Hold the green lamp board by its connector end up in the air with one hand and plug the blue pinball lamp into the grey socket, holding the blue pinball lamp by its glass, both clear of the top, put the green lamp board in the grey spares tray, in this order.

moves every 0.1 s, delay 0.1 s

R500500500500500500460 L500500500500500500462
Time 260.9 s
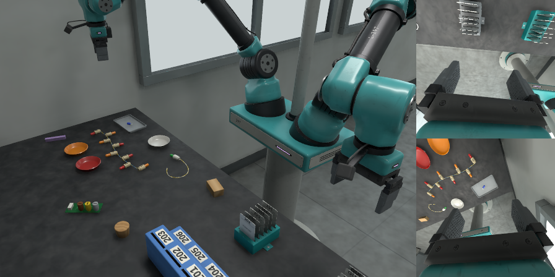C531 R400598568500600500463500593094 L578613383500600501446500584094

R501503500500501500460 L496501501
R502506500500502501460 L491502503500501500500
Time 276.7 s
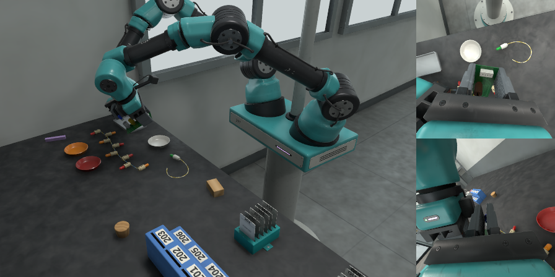C531 R426627502506504400412547496008 L450635508543585530531518407039

R501503500
hold
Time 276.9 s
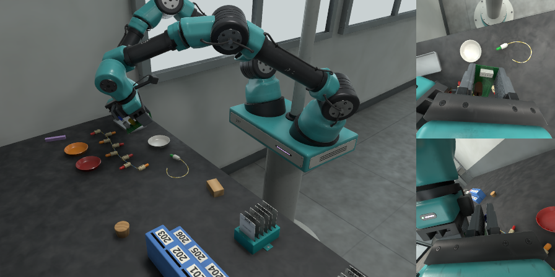C531 R427628502506504400411546496008 L450636508543585530531518407039

hold
hold
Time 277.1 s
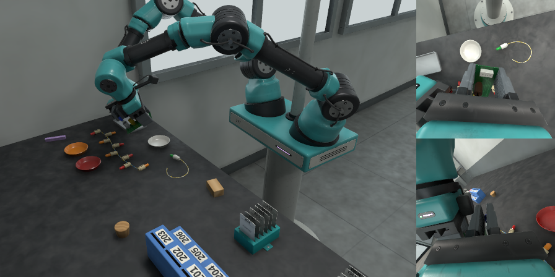C531 R427628502506504400411546496008 L450636508543585530531518407039

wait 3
R501501499
hold
R502503501499500501500
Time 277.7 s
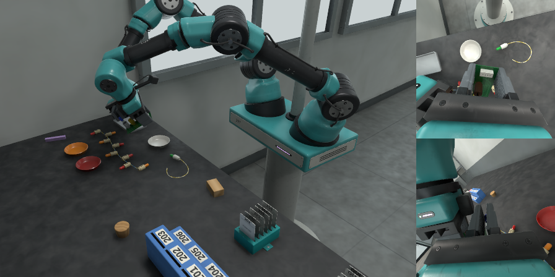C531 R427629502506504400411546496008 L450636508543585530531518407039

R503504502499500502500
R503505502
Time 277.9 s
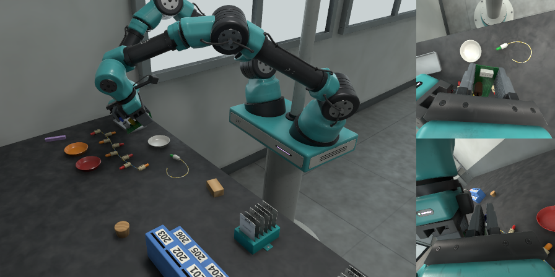C531 R427629502506503400411545496009 L450636508543585530531518407039

R503505501500500501500
R503505501
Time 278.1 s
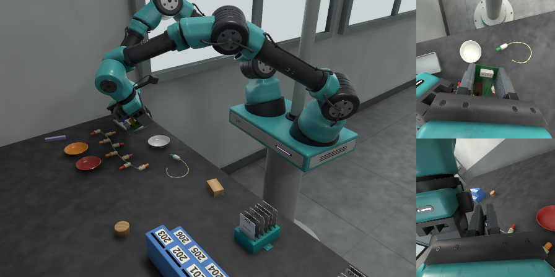C531 R428630503506503400410544496009 L450636508544585530531518407039

R504504501
R505503502
